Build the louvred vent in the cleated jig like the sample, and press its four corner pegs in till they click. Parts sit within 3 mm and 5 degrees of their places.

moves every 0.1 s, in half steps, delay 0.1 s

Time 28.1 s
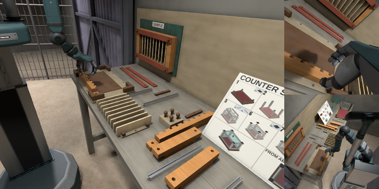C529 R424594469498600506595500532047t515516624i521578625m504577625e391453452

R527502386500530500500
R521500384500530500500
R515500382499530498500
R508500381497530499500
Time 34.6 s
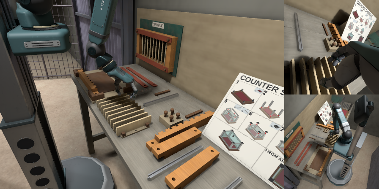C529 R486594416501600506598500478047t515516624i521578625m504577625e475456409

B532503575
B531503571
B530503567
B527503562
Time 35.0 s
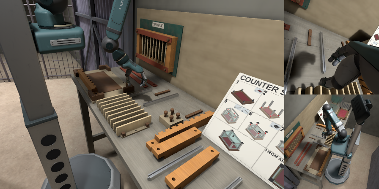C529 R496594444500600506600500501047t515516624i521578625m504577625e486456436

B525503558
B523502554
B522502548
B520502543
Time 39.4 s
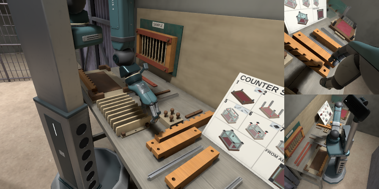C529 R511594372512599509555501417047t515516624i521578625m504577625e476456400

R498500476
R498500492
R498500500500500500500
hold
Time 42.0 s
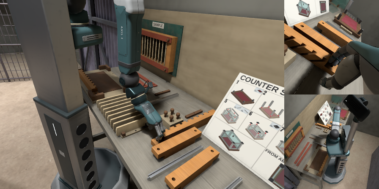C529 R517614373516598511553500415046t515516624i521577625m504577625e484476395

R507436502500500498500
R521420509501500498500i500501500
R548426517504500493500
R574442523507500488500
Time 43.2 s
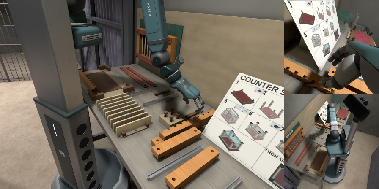C529 R558592390538590523553500415047t515516624i521578625m504577625e492463414

R513562511
R503546503
R500522500
hold
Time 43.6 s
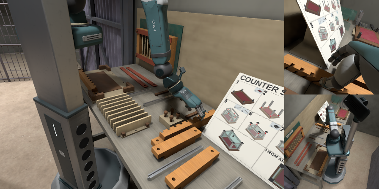C529 R561604392539589524553500415047t515516624i521578625m504577625e497474415

hold
R498516499
R500532498
R500546500
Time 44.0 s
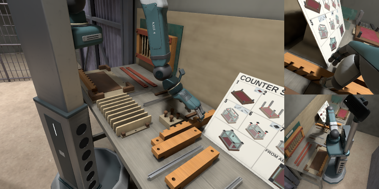C529 R561606392539589524553500415047t515516624i521578625m504577625e498476414

R500550500
R500544500
R500532498
R498516499
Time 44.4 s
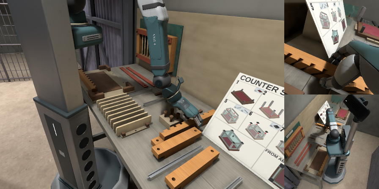C529 R561615392539589524553500415047t515516624i521578625m504577625e500485413

hold
hold
R500500500
Rt500505500i500495500m499495500
hold
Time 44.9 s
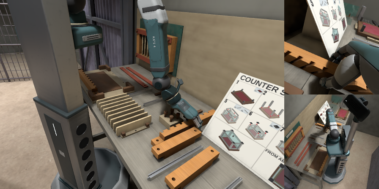C529 R561617392539589524553500415047t515516624i521578625m505577625e500487413

Ri500495500m500495500
Rt500504500i500495500m500495500
Ri500496500m500495500
Rt500503500i500496500m500495500
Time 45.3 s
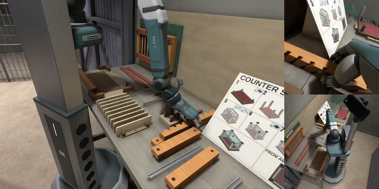C529 R561617392539589524553500415035t515521624i521571625m504571625e500487413

Rt500504500i500498500m501500500
Ri500501500m500501500
Rt500505499i500496499m500497499
Rt502519495i499486497m500492498
Rt503531488i499477492m500487495
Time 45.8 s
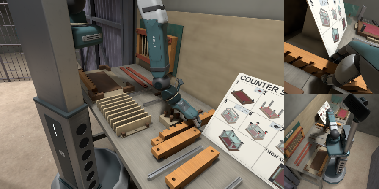C529 R561617392539589524553500415030t515524624i521569625m504569625e500487413

Rt504535486i499476491m500487495
R500496500t504536485i499476491m501486495
R500482500
R500462500
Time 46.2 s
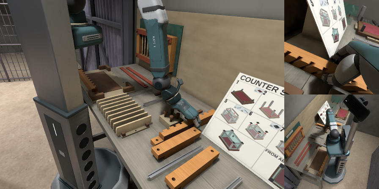C529 R561616392539589524553500415025t515526624i520567625m504567625e500487413

R500440500
R498420500
R497406503
R490404509
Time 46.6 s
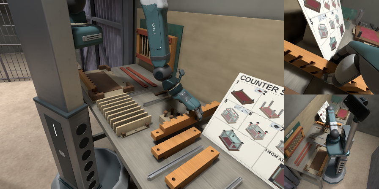C529 R561603392540589524553500415025t515526624i519567625m505567625e498477414

R477412524500498500500
R465422540500496500500
R456440548500496500500
R456458546500496500500
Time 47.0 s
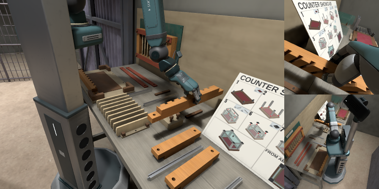C529 R555585397540588525554499416025t515526624i519567625m505567625e492459418

R464474538500496502500
R476482527
R489490513500498500500
R497496505
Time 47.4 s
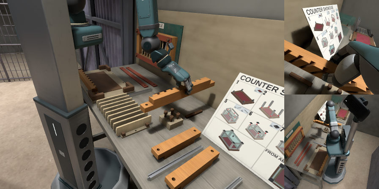C529 R548580404538589526556500417025t515526624i519567625m505567625e488451422

hold
hold
R490500517500498500500
R476502535500494500500
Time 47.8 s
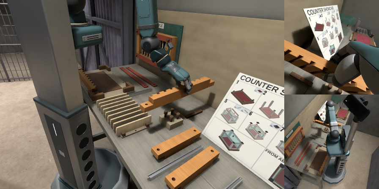C529 R548580405539588526556500417025t515526624i519567625m505567625e488450423

R460504555500492502500
R449504570500490500500
R439506579500488500500
R436508582500486500500
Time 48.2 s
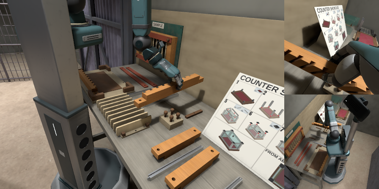C529 R539581417537589528562499421025t515526624i519567625m505567625e488449426

R436506576500486500500
R440506564500488502500
R452504547500492502500
R469504532502494500500t503535485
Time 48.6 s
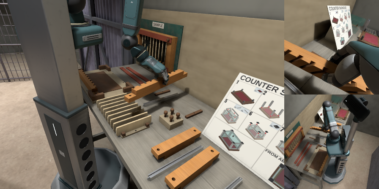C529 R526583431534589531568500427025t515526624i519567625m505567625e491450432

R484502518
hold
hold
hold
B499500503
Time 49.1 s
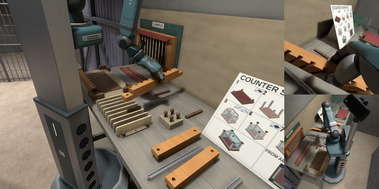C529 R523583435534588532570500428025t515526624i519567625m505567625e492451434

B495500511
B490500524
B484499537
B479499548
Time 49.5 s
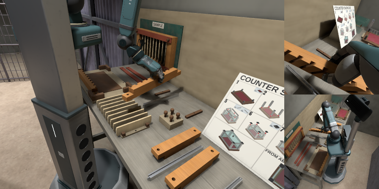C529 R522583437532588534573500431025t515526624i519567625m505567625e491451435

R498498500 B474499557
B470498566
B468498573
B466498577
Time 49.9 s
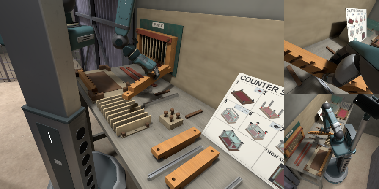C529 R515583446526588539584500445025t515526624i519567625m505567625e486451438

R500498500 B465497579
B465497580
B466497577
B467498572
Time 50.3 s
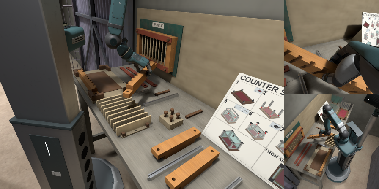C529 R504583455516588544594500466025t515526624i519567625m505567625e478451441

B469498568
B473498560
B478498551
B482499539
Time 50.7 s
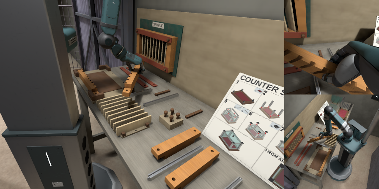C529 R494583460507588546599500485025t515526624i519567625m505567625e470451441

R502498501 B487499527
B493499516
R501498498
hold
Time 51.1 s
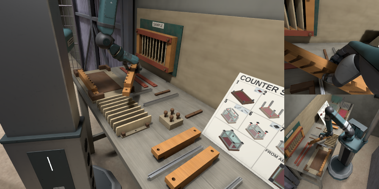C529 R490583462504588547600500492025t515526624i519567625m505567625e467451441

hold
hold
hold
hold
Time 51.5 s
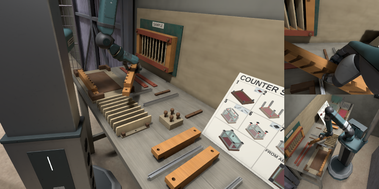C529 R490583462504588547600500492025t515526624i519567625m505567625e467451441

R495500518500494500500 B500500500
R490504537500488500500
R481508558498482499500
R473510574498476499500
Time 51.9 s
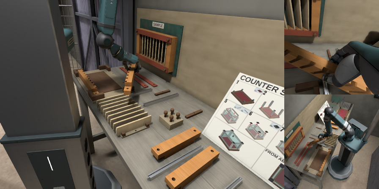C529 R488584467502589546600500497025t515526624i519567625m505567625e466451443

R468512585498474499500
R460512590497472501500
R453512591497470501500
R448510588498472499500
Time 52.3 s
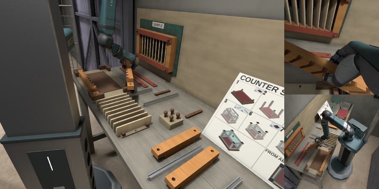C529 R481587485493589544599500517025t514526624i519567625m505567625e460453454

R443510585498472499500
R441510584498472499500
R436512580498472499500
R434510576499474497500
